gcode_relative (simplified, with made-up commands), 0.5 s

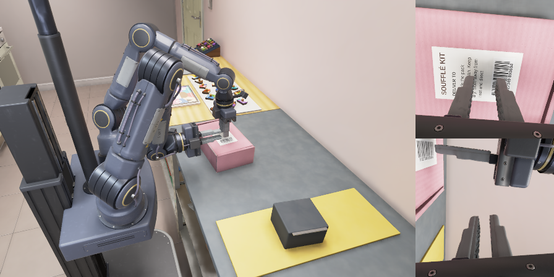R 417 -54 169, 100 2 2, -2 20 98, 12. L 482 45 106, 2 0 -100, 8 -100 0, 26. Base. Camera 135 -818 708, 25 79 -56, 95 -31 0

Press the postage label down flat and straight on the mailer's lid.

T1 G91 G1 X16.5 Y-63.9 Z29.8 A-0.2 B-0.1 C-0.3 S59.9
T2 G91 G1 X0.7 Y-12.3 Z-16.5
